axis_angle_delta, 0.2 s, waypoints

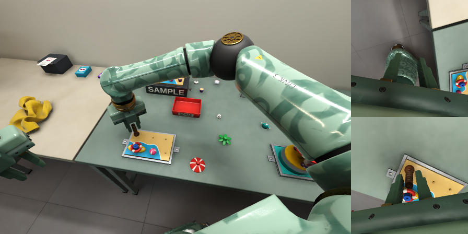R 527 17 62, 0 1 -100, 16 -99 -1, 24. L 427 286 132, -1 0 -100, 53 -85 0, 33. Base. Head -20 50. Camera 178 -26 496, 60 -22 -77, -34 -94 0

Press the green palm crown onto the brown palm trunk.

right position: -0.5 -1.1 4.3; rotation: -0.45 -0.82 0.35 0.6
left position: -0.1 0.0 0.0; rotation: 0.43 -0.43 -0.80 0.5
base: 0.0 0.1 0.1
